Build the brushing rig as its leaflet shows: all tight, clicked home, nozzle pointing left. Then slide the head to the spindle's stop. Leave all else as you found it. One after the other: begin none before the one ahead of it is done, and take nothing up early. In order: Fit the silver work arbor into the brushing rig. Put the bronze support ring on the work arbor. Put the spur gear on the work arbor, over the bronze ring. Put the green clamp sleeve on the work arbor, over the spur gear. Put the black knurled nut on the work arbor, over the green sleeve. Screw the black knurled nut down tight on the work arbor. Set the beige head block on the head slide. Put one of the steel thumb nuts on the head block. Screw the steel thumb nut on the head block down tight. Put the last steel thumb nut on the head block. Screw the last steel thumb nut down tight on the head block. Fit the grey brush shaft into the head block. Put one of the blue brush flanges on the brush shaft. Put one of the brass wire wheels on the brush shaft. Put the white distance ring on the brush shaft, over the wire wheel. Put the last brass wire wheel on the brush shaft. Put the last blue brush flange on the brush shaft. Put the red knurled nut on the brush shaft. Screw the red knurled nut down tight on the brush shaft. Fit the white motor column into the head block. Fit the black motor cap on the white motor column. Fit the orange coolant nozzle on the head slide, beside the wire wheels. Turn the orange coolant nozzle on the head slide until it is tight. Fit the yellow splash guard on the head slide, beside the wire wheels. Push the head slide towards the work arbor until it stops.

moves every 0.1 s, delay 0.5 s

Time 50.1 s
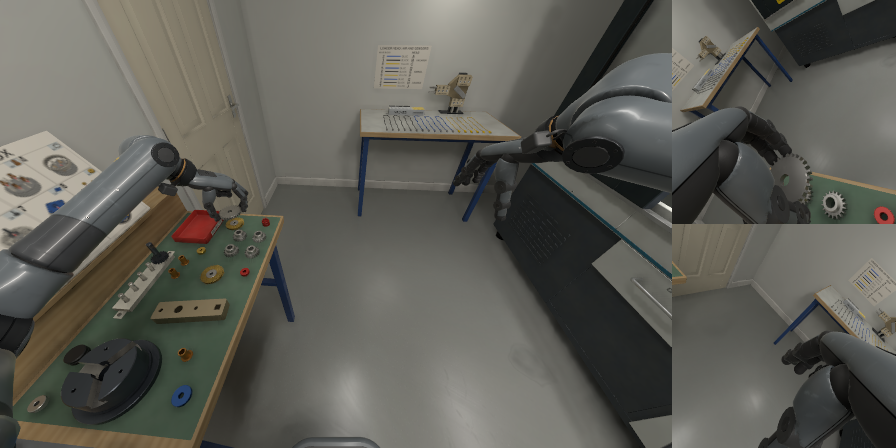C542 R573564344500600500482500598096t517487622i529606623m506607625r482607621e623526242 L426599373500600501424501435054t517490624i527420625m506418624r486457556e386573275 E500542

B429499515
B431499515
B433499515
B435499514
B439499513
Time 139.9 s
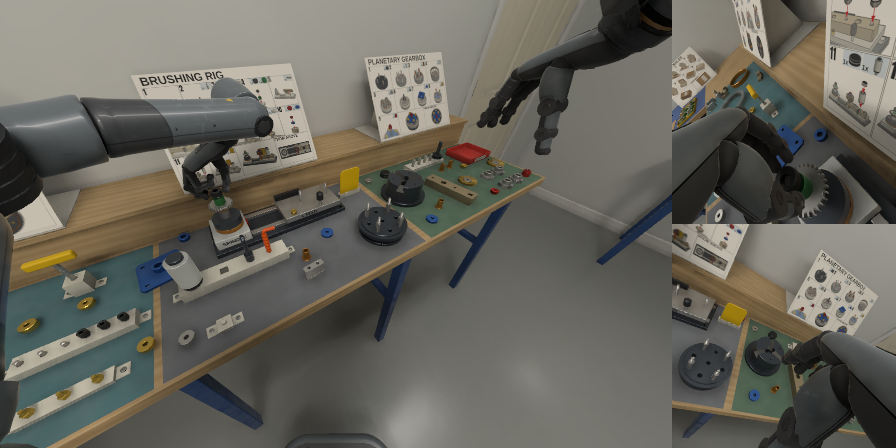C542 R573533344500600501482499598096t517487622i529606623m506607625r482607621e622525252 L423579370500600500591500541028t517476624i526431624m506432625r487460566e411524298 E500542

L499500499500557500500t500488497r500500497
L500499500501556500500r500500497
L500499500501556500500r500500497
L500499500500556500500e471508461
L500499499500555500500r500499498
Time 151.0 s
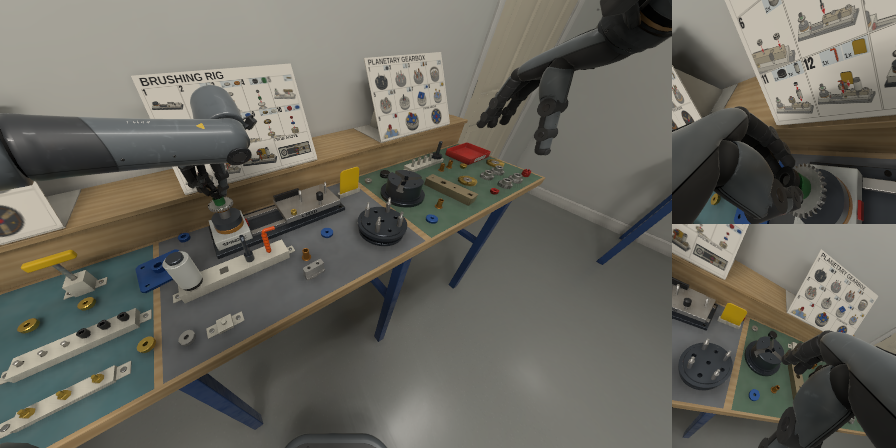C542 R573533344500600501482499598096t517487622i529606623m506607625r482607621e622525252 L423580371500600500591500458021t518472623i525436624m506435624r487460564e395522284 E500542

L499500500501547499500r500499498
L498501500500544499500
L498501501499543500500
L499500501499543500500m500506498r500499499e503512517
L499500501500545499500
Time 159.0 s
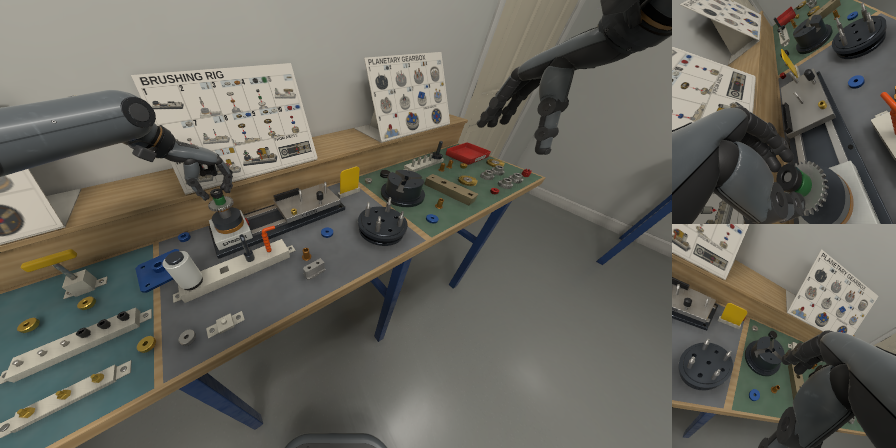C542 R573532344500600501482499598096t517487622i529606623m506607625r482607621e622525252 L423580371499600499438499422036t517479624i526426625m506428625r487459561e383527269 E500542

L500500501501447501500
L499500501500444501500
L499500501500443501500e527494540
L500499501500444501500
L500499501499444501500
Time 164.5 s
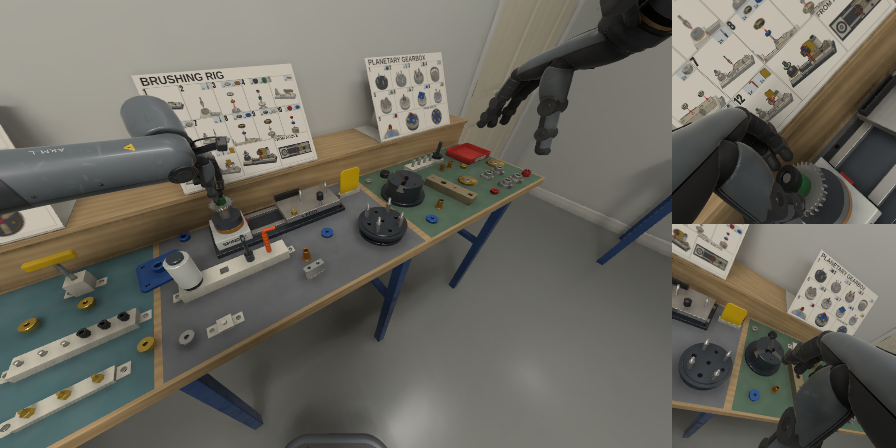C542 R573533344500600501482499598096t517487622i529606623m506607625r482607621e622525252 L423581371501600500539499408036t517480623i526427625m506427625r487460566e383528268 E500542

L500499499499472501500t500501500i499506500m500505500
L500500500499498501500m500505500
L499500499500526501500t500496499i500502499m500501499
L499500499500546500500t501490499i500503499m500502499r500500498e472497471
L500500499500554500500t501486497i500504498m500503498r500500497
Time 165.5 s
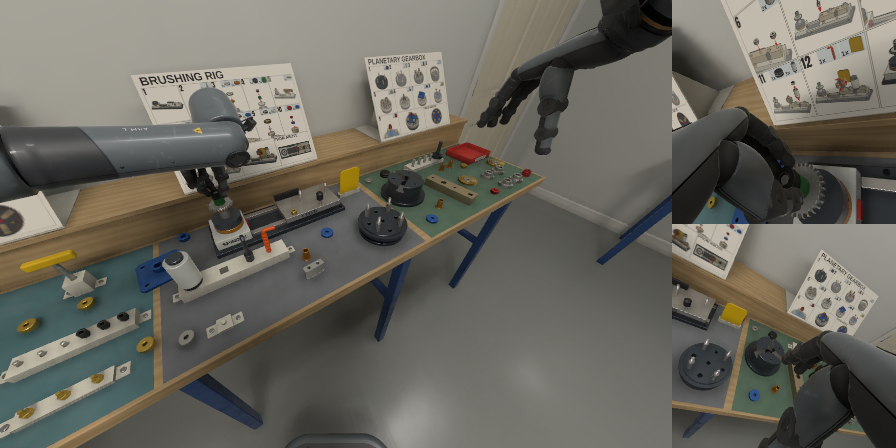C542 R573533344500600501482499598096t517487622i529606623m506607625r482607621e622525252 L423580371500600500590500456021t518473623i525436624m506434624r487460565e395526286 E500542

L499500500500548500500
L499500500500545499500
L499501501500544499500r500499498
L499500501500544500500
L499500501500544500500e506512522
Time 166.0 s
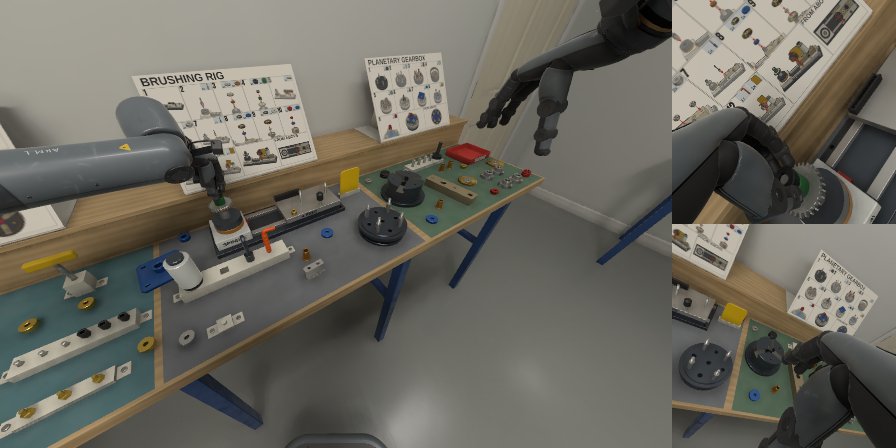C542 R573533344500600501482499598096t517487622i529606623m506607625r482607621e622525252 L424581371499600500510500400020t518472624i525436624m506435624r487460561e383528267 E500542

L498500502500548499500t495491497i500502500m500506498r500499499
L497500502499553499500
L498500503500557500500
L500500504500556500500t493492498m500507498r500499499
L501501503499539499500
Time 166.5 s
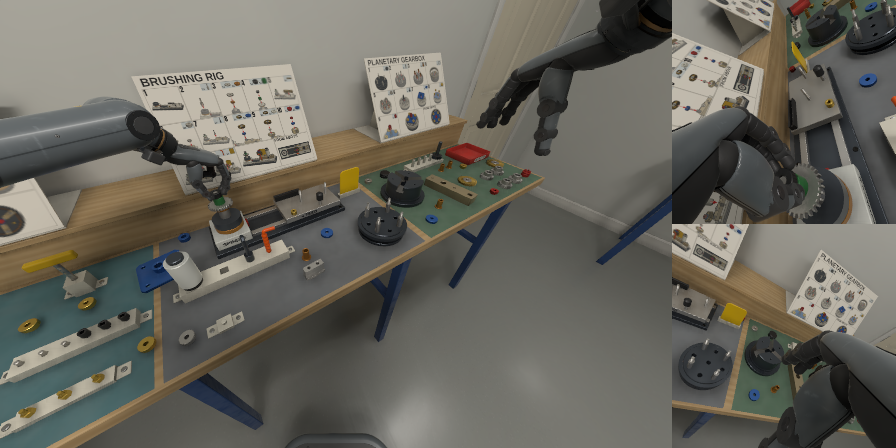C542 R573533344500600501482499598096t517487622i529606623m506607625r482607621e622525252 L423581370498600500433499425018t520471624i525439623m506435624r487459558e382529267 E500542

hold
L501500500499504500500
hold
hold
Lt498491497m500505498
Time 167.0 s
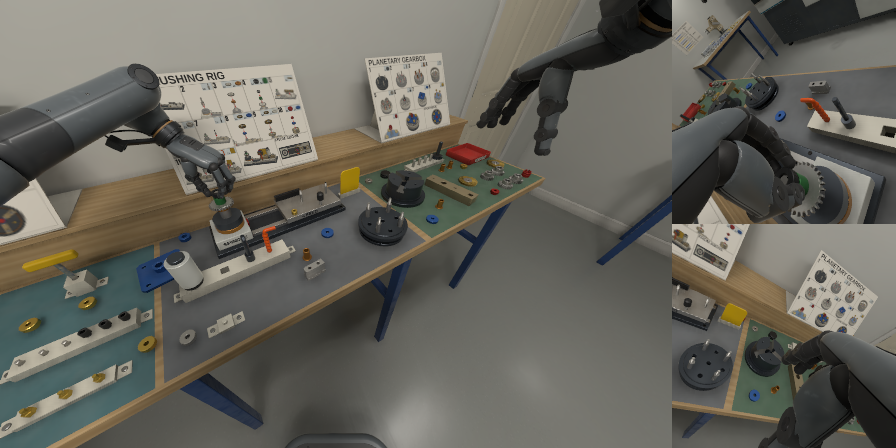C542 R573533344500600501482499598096t517487622i529606623m506607625r482607621e622525252 L423581370500600501401500511019t519471623i525437624m506434625r486457557e393537287 E500542

L500500500500495500500t499496499i500502499m500502499
L500500500500476500500t500501500i500499500m500499500e482492480
L500500500500461500500t501494499i500502500m500503499r500503510
L500500499500471500500t503479494i499509498m500510497r500502508
Lt505466487i499517494m500517493r500501504
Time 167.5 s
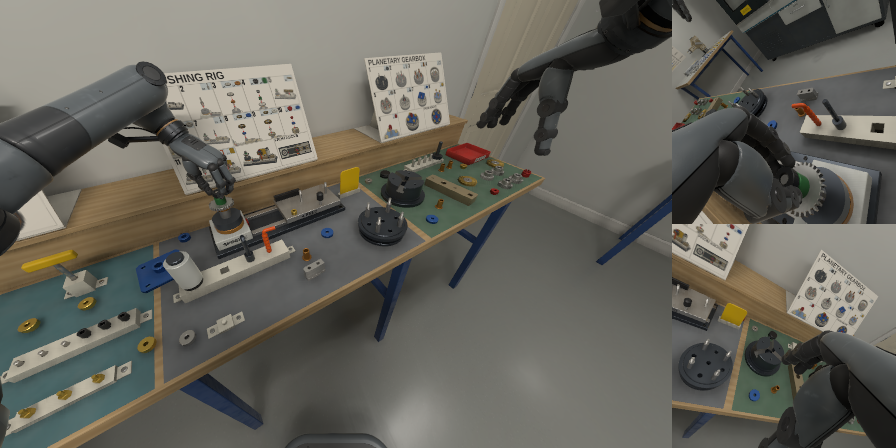C542 R573533344500600501482499598096t517487622i529606623m506607625r482607621e622525252 L423581370500600500402500518020t516472624i525436624m506435625r486457556e397538291 E500542

Lt506463484i499518493m500519492r500500497
Li499518493m500519491r500500497
L500500501r500500497
L500500501500501500500r500500497
hold
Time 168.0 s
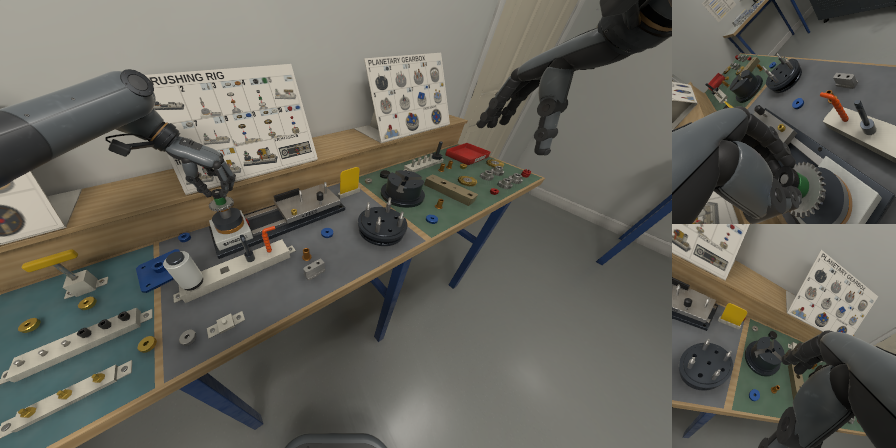C542 R573532345500600501482499598096t517487622i529606623m506607625r482607621e622525252 L423581370499600500403499477020t516472623i525437625m506434625r487459564e389535282 E500542

L500500501
Lr500499499
Lt506466485r500499499
L500500500501501500500
L500500500500510500500i499517494m500518492r500499499
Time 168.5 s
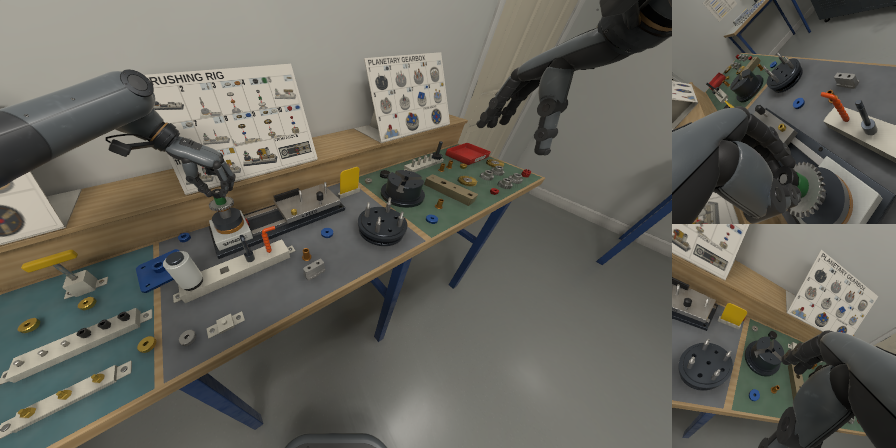C542 R573533344500600501482499598096t517487622i529606623m506607625r482607621e622525252 L423581371499600500402499478018t516471623i525437624m506434625r487459559e389535281 E500542

L500500500500519500500
L500500501500524500500
L500500501500525500500t503467486
L500500500500517500500
hold
Lt499468486m500515493r500499500
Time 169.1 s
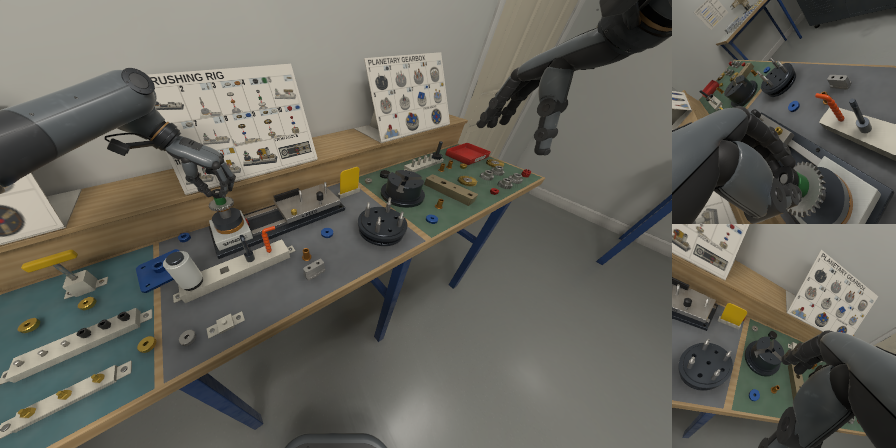C542 R573533344500600501482499598096t517487622i529606623m506607625r482607621e622525252 L423581370499600500401499488018t517470623i525437625m506435625r487458557e390536283 E500542

hold
Lt498468487
hold
Lt497468487
Rr501492501
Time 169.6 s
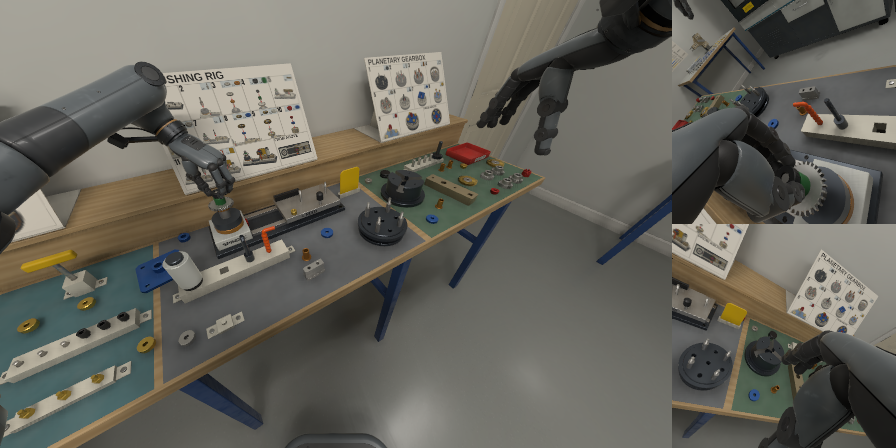C542 R573533344500600501482499598096t517487622i529606623m506607625r482607621e622525252 L423581370500600501401500516018t521470623i525436625m506436624r486458557e396538291 E500542

Rr503463497
Rr505438472
Rr504447451
Rr502473455
Rr500494476
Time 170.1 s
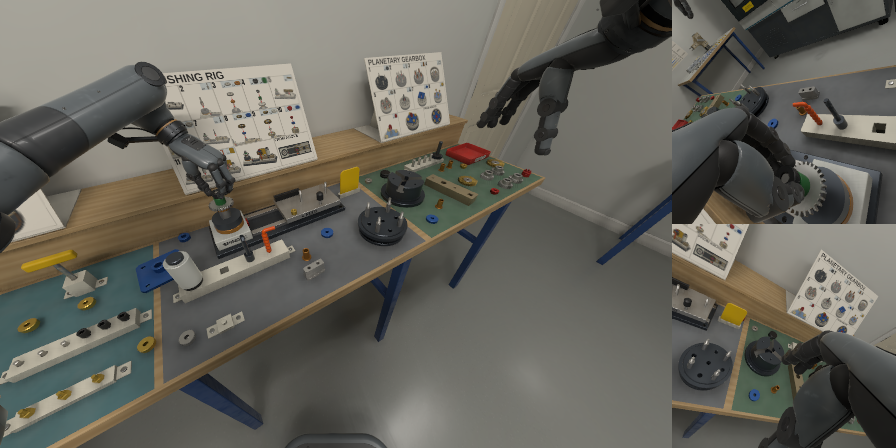C542 R573533344500600501482499598096t517487622i529606623m506607625r482607621e622525252 L423581370500600500401500516018t520471623i525436625m506436624r486457557e396538291 E500542

hold
Rr500500494 Lt497468486i499517493
R506502499500498500500t500505502i499495501m500494500 Lt498483495i499509497m500508497
R517507496500494500500t500511502i499489501m500489500 Lt501500500i500500501m500501500
R528513493500490500500t500511502i499489501m500488500 Lt501501500i500499500m500499500
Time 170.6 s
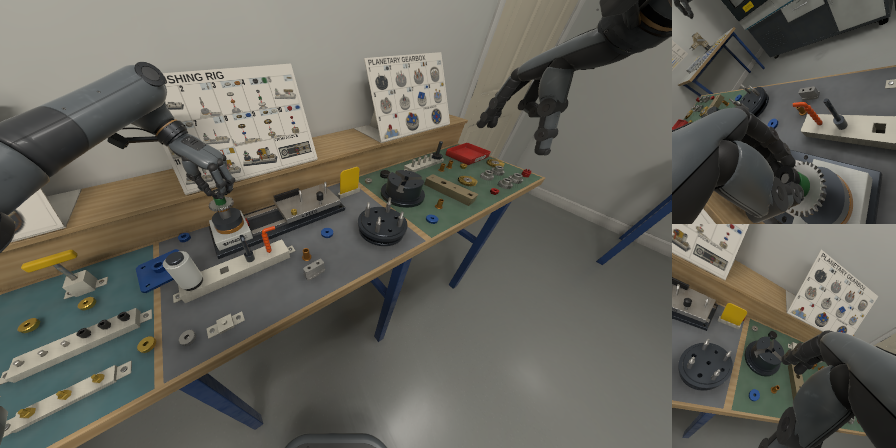C542 R573533344500600501482499598096t517487622i529606623m506607625r487540574e622525252 L423581370500600501401500515018t519471623i525437625m506436624r486457557e396538291 E500542

R538517489500485500500t500510500i499488500m500488500 L501500501t500502500i500499500m500499500
R542519485500483500500t500510500i499490500m500489500 L500494500i500498499m500498499
R541520481500484500500t500508500i500496500m500495500 L500482499t499502500i500498500m500497500
R538520475499484500500i500497500m500496500 L499475496500495500500t498508500i501492500m500492500r500502504e497487494
R535520469499484500500t500502500m500499500 L498476490500487500500i501492500r500503506
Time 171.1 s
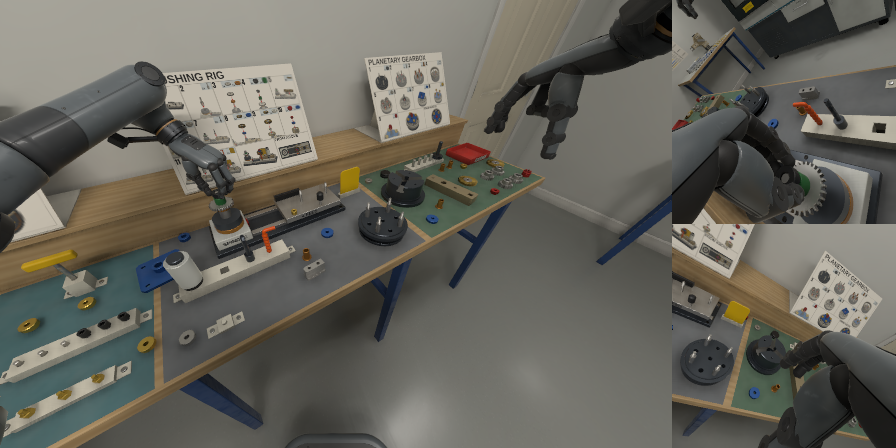C542 R578535343500600501476499597087t517495624i528597625m506599625r487540567e622525249 L423581370500600501401500516021t520472624i525435625m506435625r486457557e396538290 E500542

R533519467500484500500t500508500i500495500m500495500r500500498 L496482485500479500500t498505500i501494500r500502507
R533519467500483500500t500499500i500499500m500499500r500500501 L494489483500473500500i500498500r500501505
R534519470499483500500t500507500i500496500m500496500r500500499 L494494482500471499500r500500504
R537521473499484500500t500497500i500502500m500501500r500500501 L495496482500471499500
R539522475499484500500 L496495482500471499500
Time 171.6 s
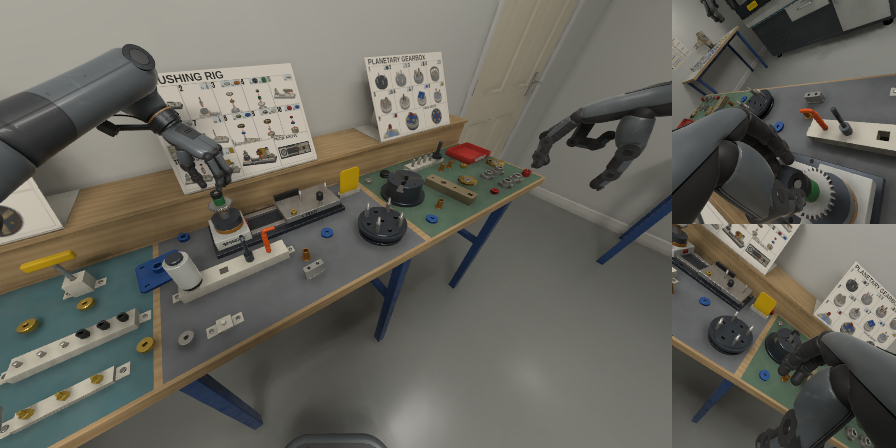C542 R598545333500600500449500586064t517506624i527587625m506587625r487540567e622524230 L423573369500600500401500511033t519478624i526429625m506429625r487458559e396535289 E500542

R540521476500484500500m500502500 L495495481500470500500
R539520476500483499500 L495495480500470500500
R538520477499482499500 L495495481500471499500
R533518480499484499500 L495496482500471499500
R525514485499488499500 L494496482500471500500
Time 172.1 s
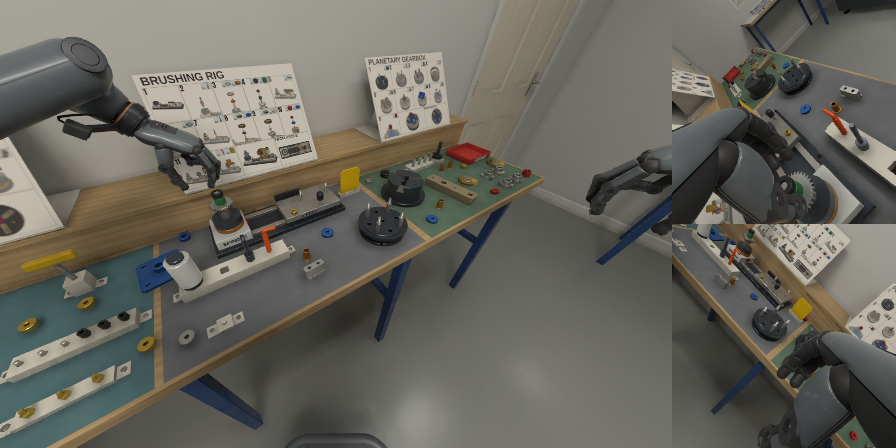C542 R617556317499600500426499567058t517510624i527584625m506584625r487540566e619524219 L420568360499600500408500461039t517481624i526425625m506426625r487460566e383530270 E500542

R516508490499493499500 L495495482500471500500
R507503496 L495495482500472499500
R501501499500499500500 L495497485500476499500
R499500501 L496498489500482500500
L498498494499489500500
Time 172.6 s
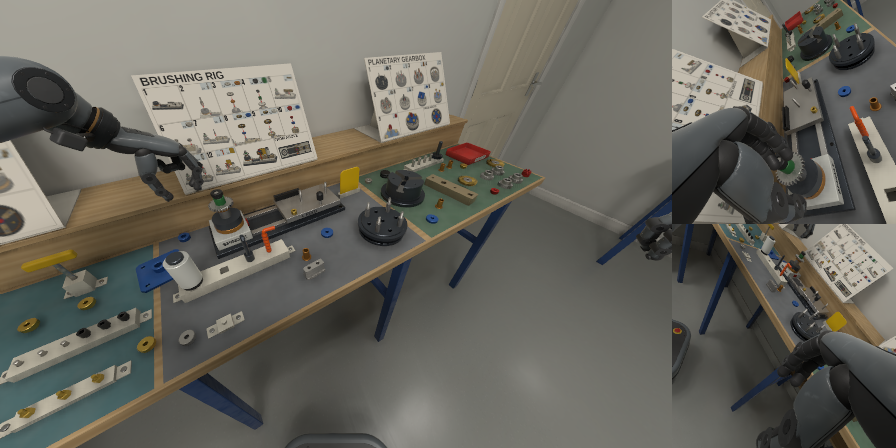C542 R637567305500600501409499542062t517507624i527586625m506586625r487540567e620525221 L417566350500600500442500419039t517481624i526425625m506426625r487460566e378527248 E500542

hold
L500500499
hold
hold
hold
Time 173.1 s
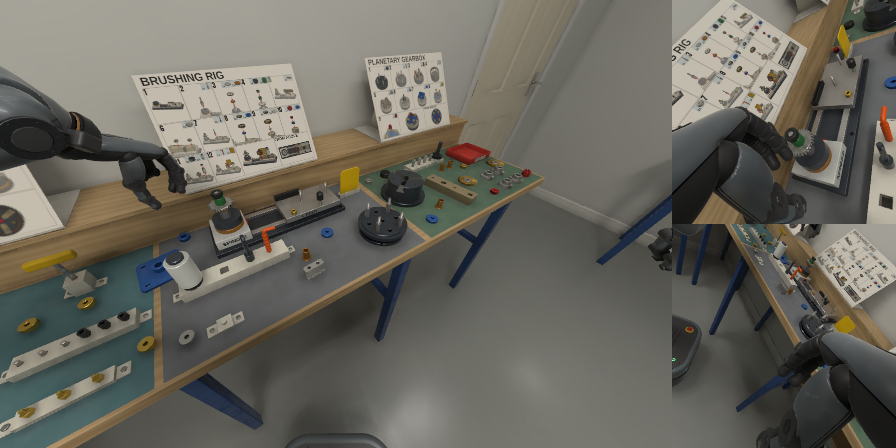C542 R640568304500600500407499538062t517507624i527586625m506586625r487540567e621525223 L415563343500600501481501402039t517481624i526425625m506426625r487460566e378526235 E500542

hold
L500501500
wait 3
B500500501
B500500505
B500500511
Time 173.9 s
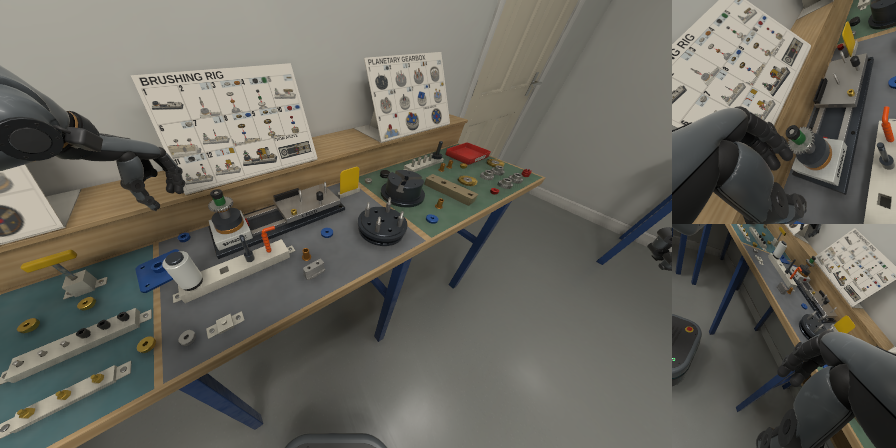C542 R640568304500600500407500538062t517507624i527586625m506586625r487540567e621525223 L415563342500600500483500402039t517481624i526425625m506426625r487460566e378526234 E500542

B500500517
B501500523
L499500499 B501500528
B501500533
B501500537
R499500500 B501500542
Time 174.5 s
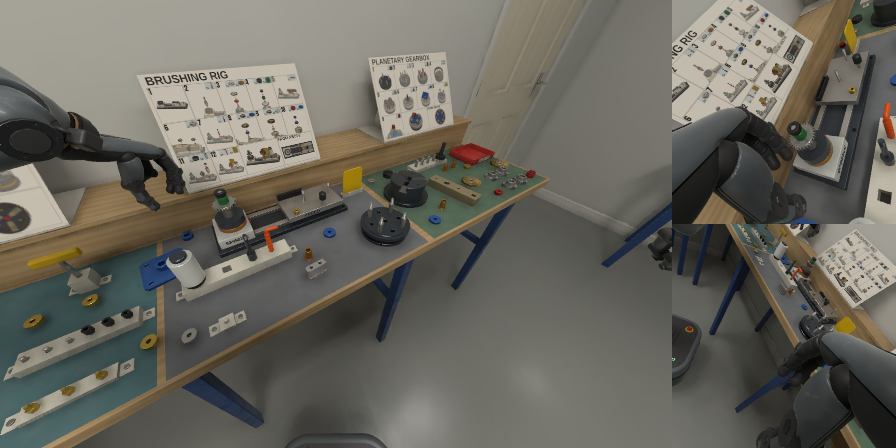C542 R640568304500600500407500538062t517507624i527586625m506586625r487540567e621525222 L415563342500600500483500402039t517481624i526425625m506426625r487460566e378526235 E500542

R499500501 L499500500 B501500547
B501500552
L499500500 B501500557
B502500561
B502500565
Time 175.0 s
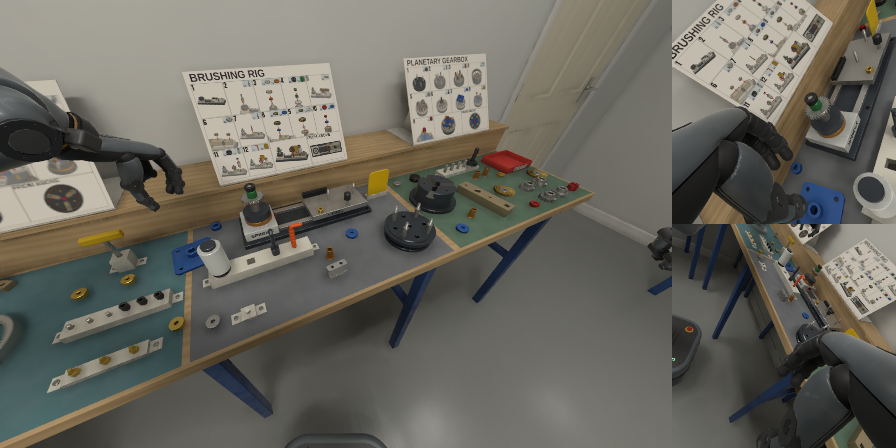C542 R640568304500600500407500538062t517507624i527586625m506586625r487540567e621525221 L415563342500600500483500402039t517481624i526425625m506426625r487460566e378526235 E500542

B502500568
L499500499 B502500572
R499499500 B502500575
L499500499500499500500 B502500578
L500500500 B502500580
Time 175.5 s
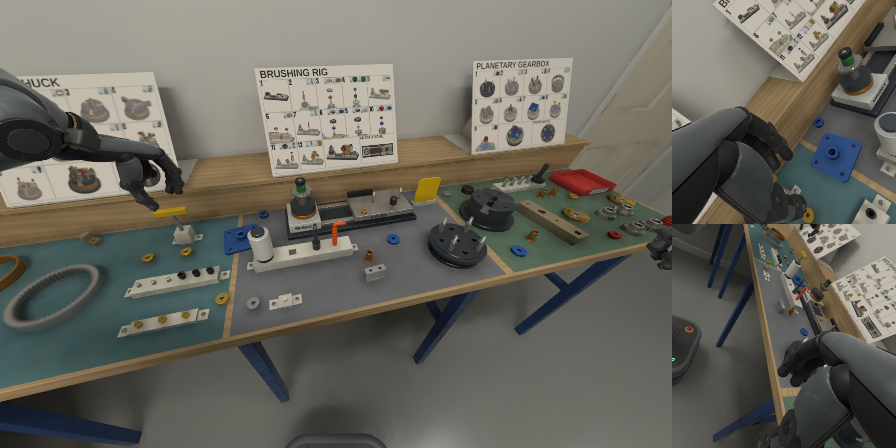C542 R639568304500600500407500538062t517507624i527586625m506586625r487540567e621525220 L415563342500600500483500402039t517481624i526425625m506426625r487460566e378526236 E500542

R500500500 B502500582
B502500585
R500500500 B502500586
B502500587
B502500589
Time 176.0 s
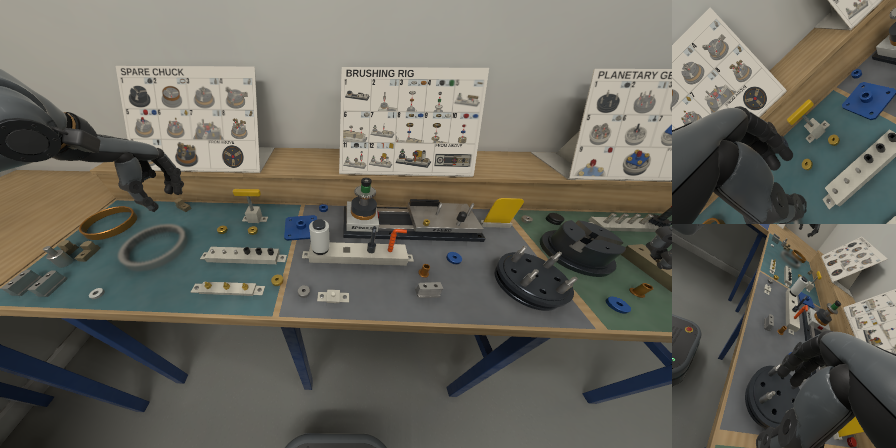C542 R639568304500600500407500538062t517507624i527586625m506586625r487540567e621525219 L415563341500600500483500401039t517481624i526425625m506426625r487460566e378526237 E500542

B502500589
B502500589
B502500588
B502500588
B503500587
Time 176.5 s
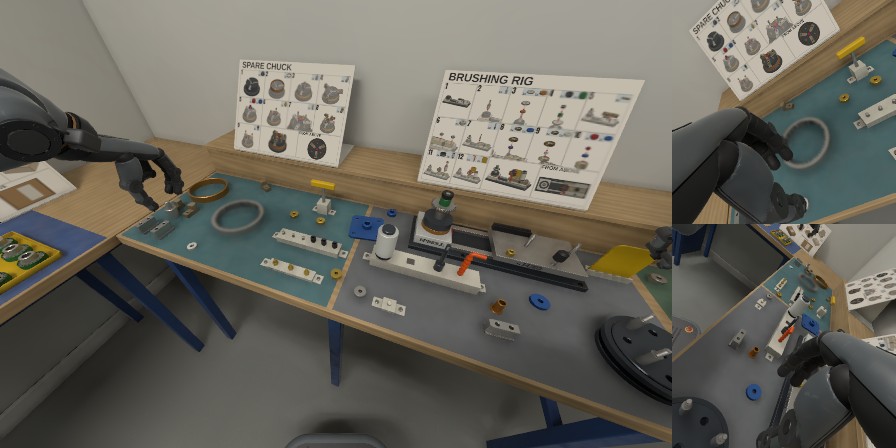C542 R639568304500600500407500538062t517507624i527586625m506586625r487540567e621525219 L415563342500600500483500401039t517481624i526425625m506426625r487460566e379526237 E500542

B503500585
B502500583
B502500581
B502500578
B502500576
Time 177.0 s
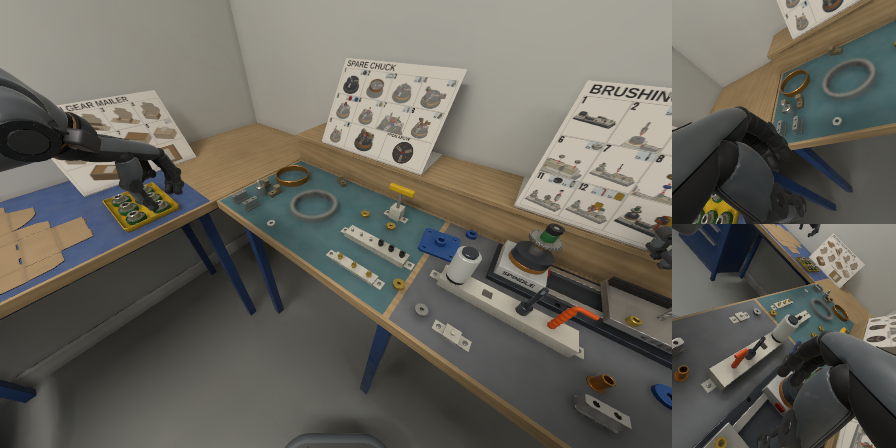C542 R639568304500600500407500538062t517507624i527586625m506586625r487540567e621525219 L415563342500600500483500401039t517481624i526425625m506426625r487460566e379526237 E500542

B502500573
B502500570
B502500565
B502500561
B501500557
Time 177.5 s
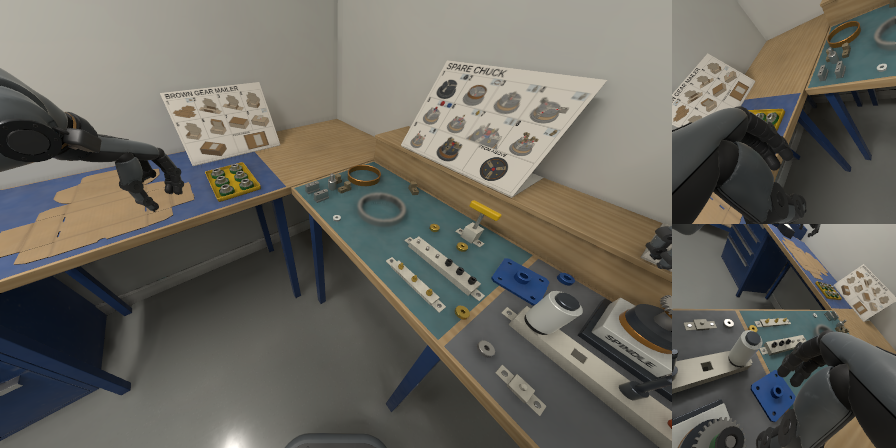C542 R639568304500600500407500538062t517507624i527586625m506586625r487540567e621525219 L415563342500600500483500401039t517481624i526425625m506426625r487460566e378526237 E500542

B501500553
R500500499 B501500548
B501500543
R501500499 B501500539
L501500500 B501500534
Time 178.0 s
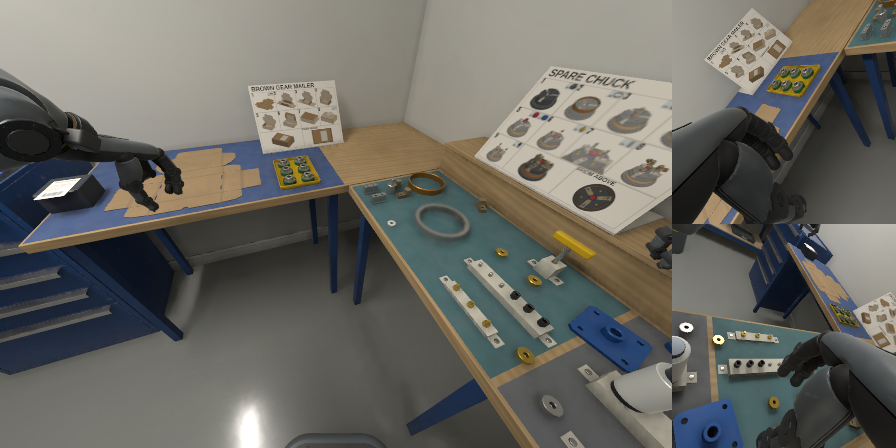C542 R639568304500600500407500538062t517507624i527586625m506586625r487540567e621525220 L415563342500600500483500401039t517481624i526425625m506426625r487460566e378526236 E500542

B501500528
B501500522
B501500517
R501500499 L501500501500501500500 B500500512
B500500506
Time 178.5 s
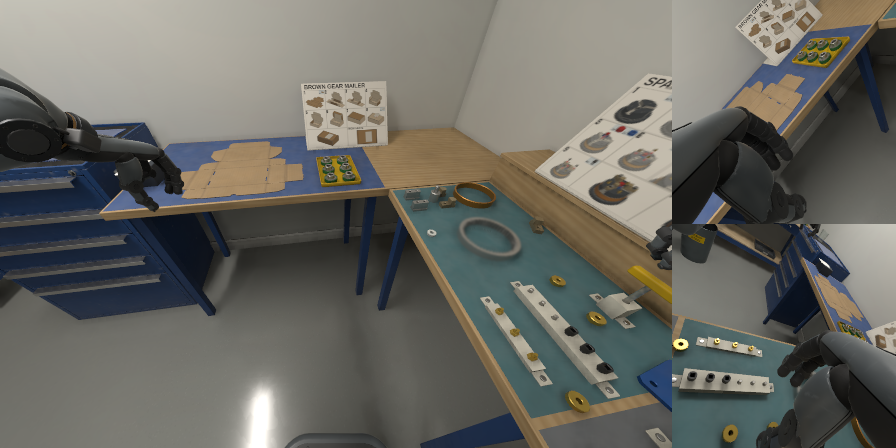C542 R640568304500600500407500538062t517507624i527586625m506586625r487540567e621525221 L415563342500600500483500401039t517481624i526425625m506426625r487460566e378526235 E500542

B498500501
B491500500
B480500500
L500498497 B469500501
B460500501
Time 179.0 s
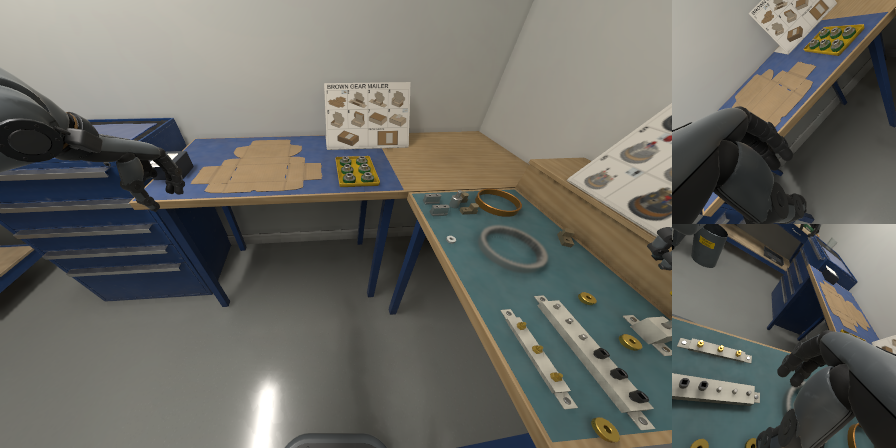C542 R640568304500600500407500538062t517507624i527586625m506586625r487540567e621525222 L415564342500600500483500402039t517481624i526425625m506426625r487460566e378526234 E500542

B452500502
B445500503
B439500504
B434500504
B432500505
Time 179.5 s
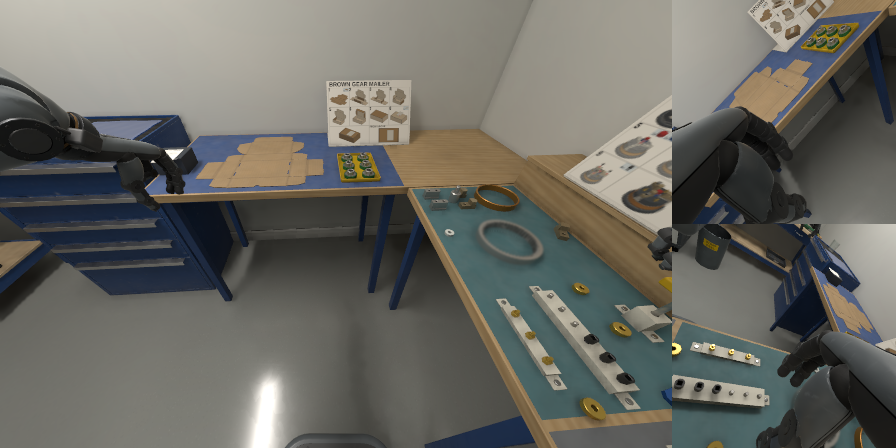C542 R640568303500600500407500538062t517507624i527586625m506586625r487540567e621525224 L415564342500600500483500402039t517481624i526425625m506426625r487460566e378526235 E500542

L500499498 B431500505
B433500505
B436500504
B441500504
B447500504
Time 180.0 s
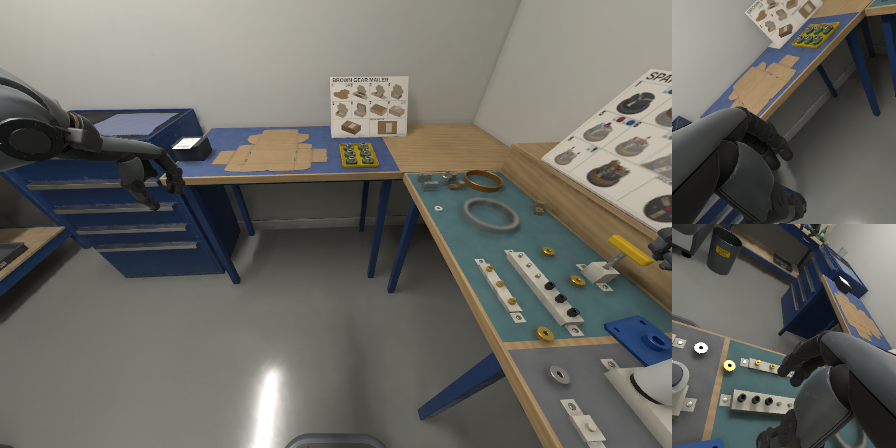C542 R640568304500600500407500538062t517507624i527586625m506586625r487540567e621525226 L415564342500600500483500402039t517481624i526425625m506426625r487460566e378526237 E500542

B454500504
B463500503
B473500502
B484500501
B493500499
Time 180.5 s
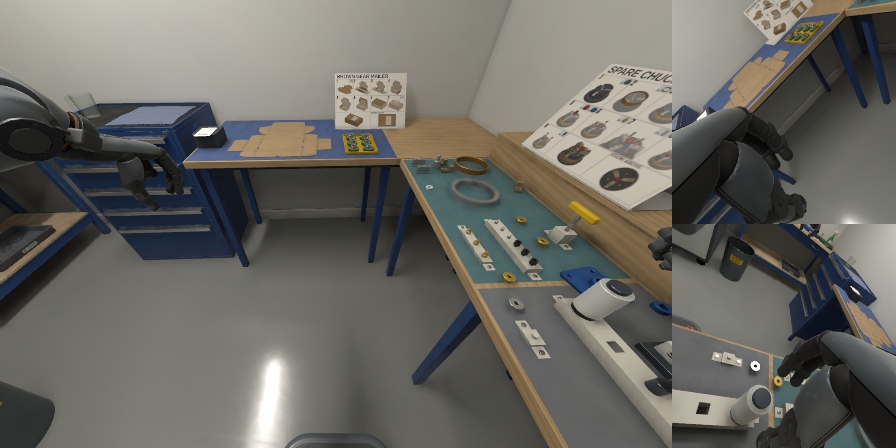C542 R640568304500600500407500538062t517507624i527586625m506586625r487540567e621525226 L415563342500600500483500402039t517481624i526425625m506426625r487460566e378526237 E500542

B498500494
B497500485
B493500474
R501499496 B489500464
L502498497 B486500456
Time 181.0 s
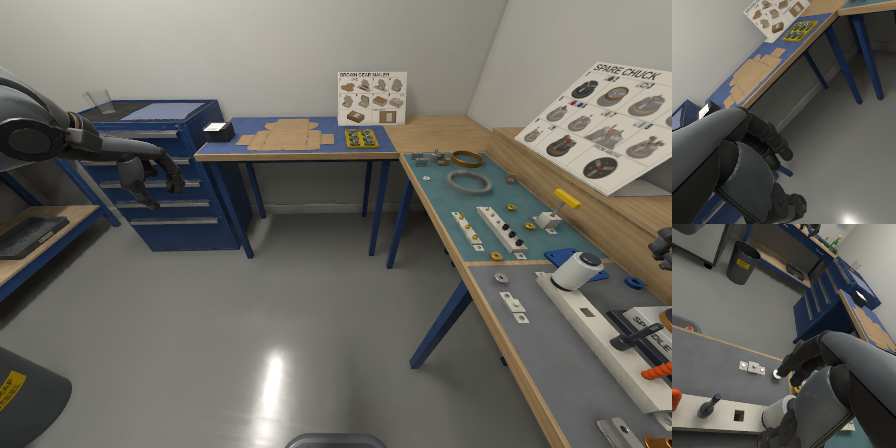C542 R640568304500600501407499538062t517507624i527586625m506586625r487540567e621525224 L415563342500600500483500402039t517481624i526425625m506426625r487460566e378526235 E500542

R501500498 B484501448
L501500501 B482501441
R500500500 B480501435
B478501430
B476502424
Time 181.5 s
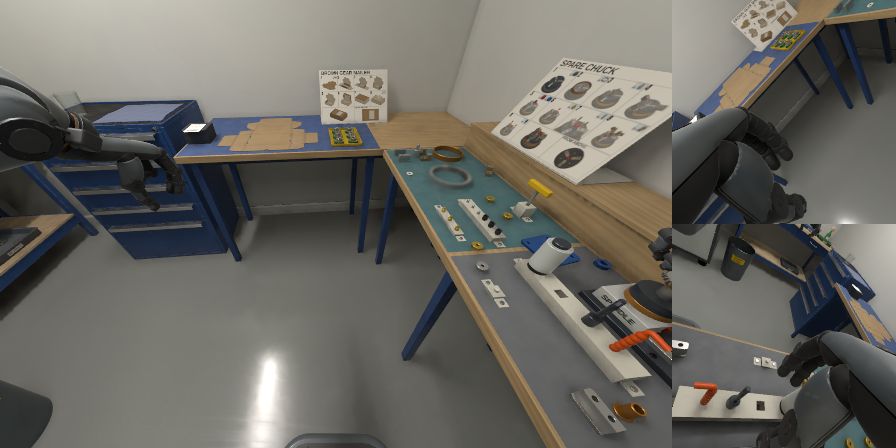C542 R640568303500600500407500538062t517507624i527586625m506586625r487540567e621525222 L415564342500600500483500402039t517481624i526425625m506426625r487460566e378526233 E500542

R500499498 B475502420
B474502419
R500500499 L500500500 B474502419
B474502418
B475502419
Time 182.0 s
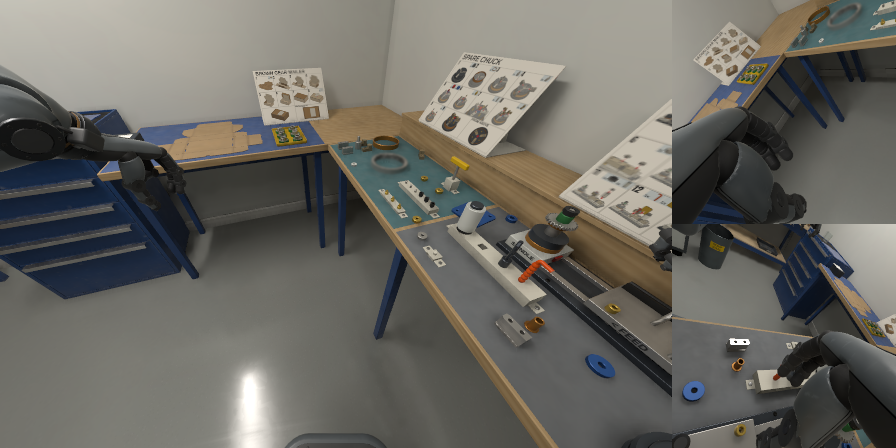C542 R640568303500600500407500538062t517507624i527586625m506586625r487540567e620525227 L416563342500600500483500402039t517481624i526425625m506426625r487460566e377526232 E500542

B475502422
B476502425
B477502429
R499499501 B479502435
B482501442
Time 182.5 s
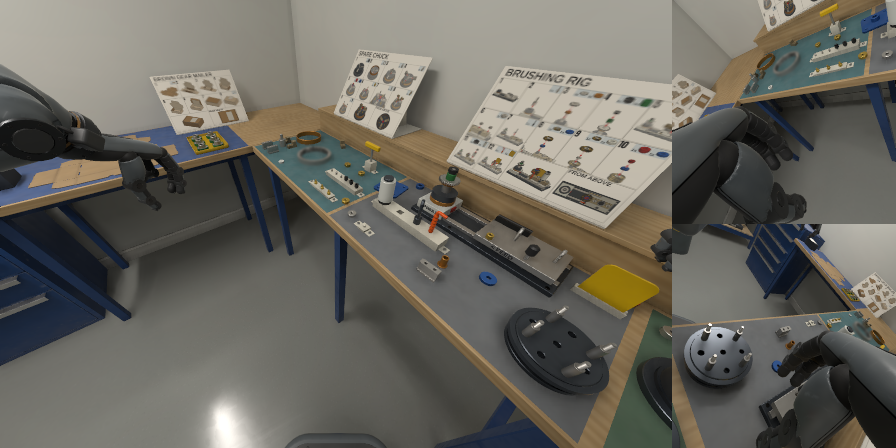C542 R640568303500600500407500538062t517507624i527586625m506586625r487540567e621525222 L416563342500600500483500402039t517481624i526425625m506426625r487460566e378526234 E500542

B484501450
L498501501 B486501458
R498500501 B489501465
B492501475
L499500500 B495501484
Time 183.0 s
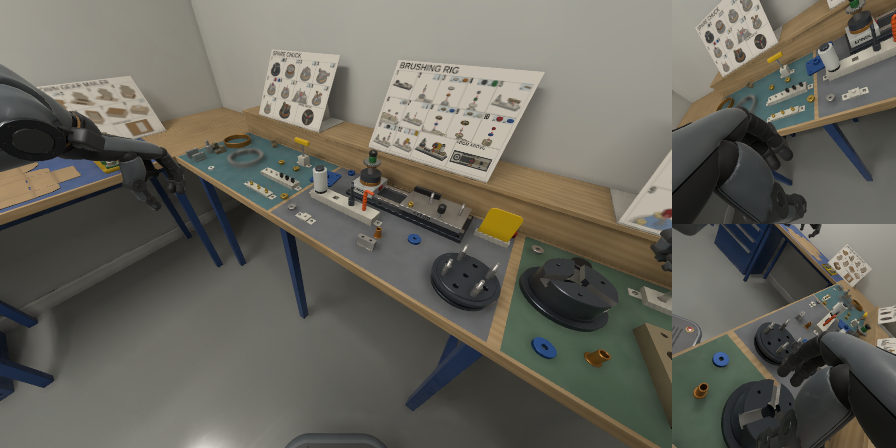C542 R640568303500600500407499538062t517507624i527586625m506586625r487540567e620525226 L416563342500600500483500402039t517481624i526425625m506426625r487460566e377526233 E500542

R499500503 L498501500
hold
hold
hold
hold
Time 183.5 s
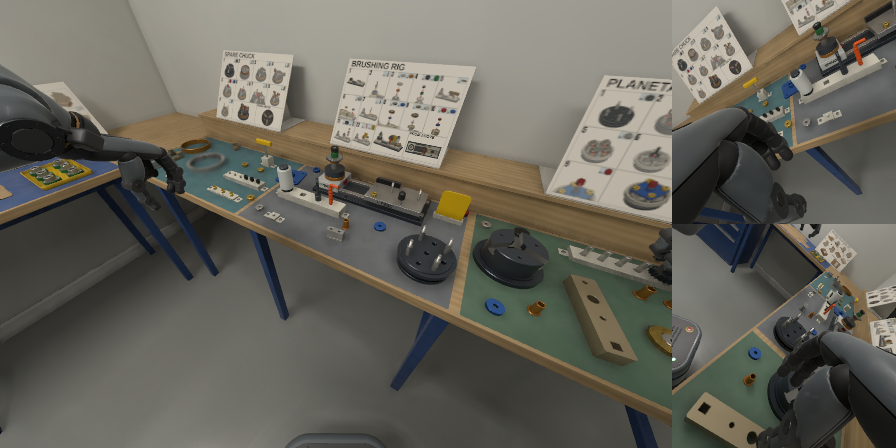C542 R640568303500600500407499538062t517507624i527586625m506586625r487540567e620525224 L415563342500600500483500402039t517481624i526425625m506426625r487460566e378526234 E500542

R501511501 B500500500
R502523504
R504535506
R505542507
R505545507500499500500
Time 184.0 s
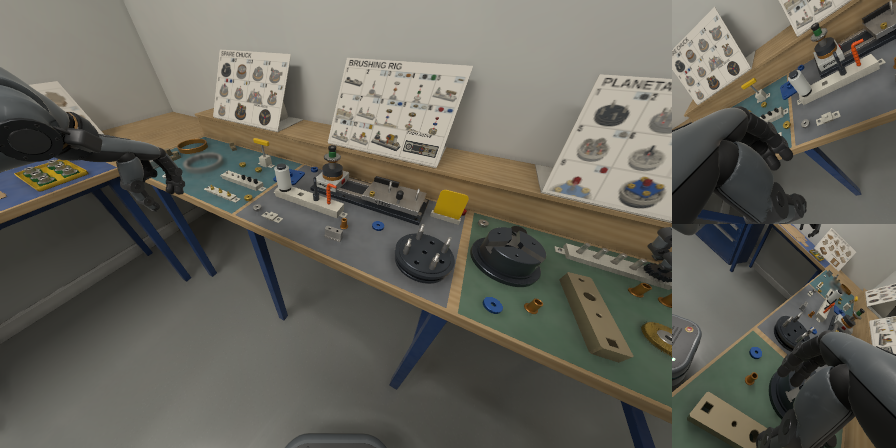C542 R640568304500600500407500538062t517507624i527586625m506586625r487540567e621525222 L415564342500600500483500402039t517481624i526425625m506426625r487460566e378526234 E500542

R505542507
R503534506
R502525504
R501513501
hold
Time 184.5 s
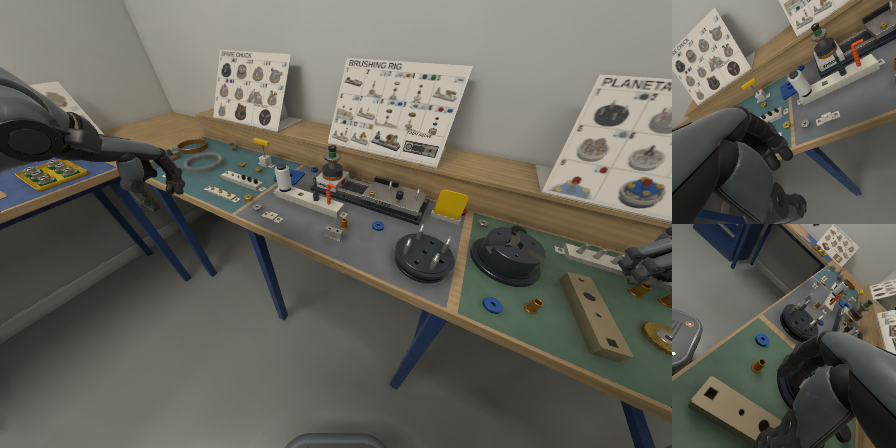C542 R641584306499600500407499538062t517507624i527586625m506586625r487540567e622526226 L415563342500600500483500402039t517481624i526425625m506426625r487460566e378526234 E500542

hold
R500499500
hold
hold
R495508501
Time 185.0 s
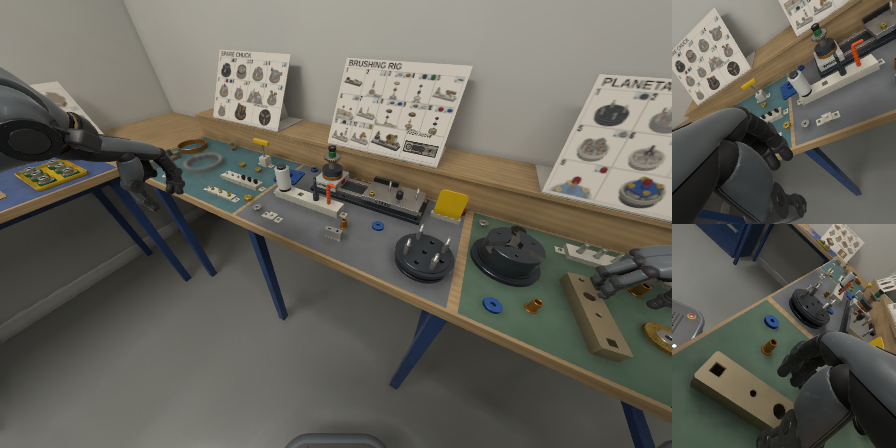C542 R643598309499600500407500537062t517507624i527586625m506586625r487540567e623528232 L415563342500600500483500402039t517481624i526425625m506426625r487460566e378526234 E500542

R490517502500499500500
R488523502
R488524503500499500500
R492522502500499500500
R497518500
R500514499
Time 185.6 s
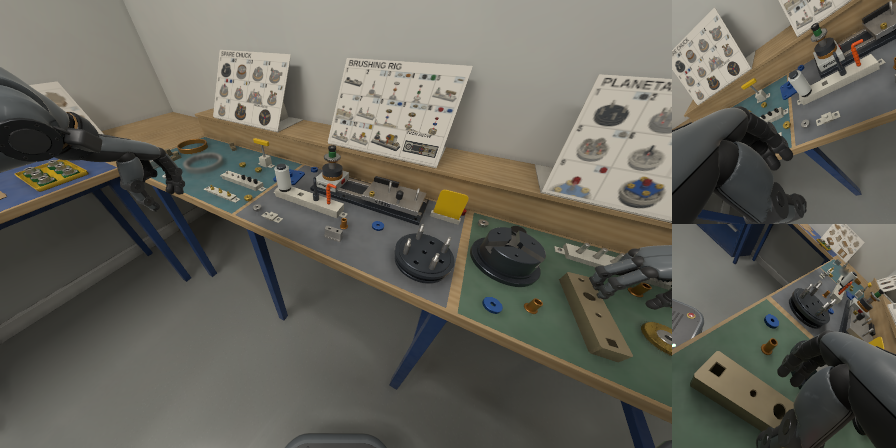C542 R643598309500600500407500537062t517507624i527586625m506586625r487540567e623528232 L415563342500600500483500402039t517481624i526425625m506426625r487460566e378526234 E500542

R501511500t500501500i500498500m500497500
Rt500507500i499492500m500492500
R500501500t500510500i499489500m500488500
Rt500510500i499489500m500488500
Rt500510500i500495500m500495500
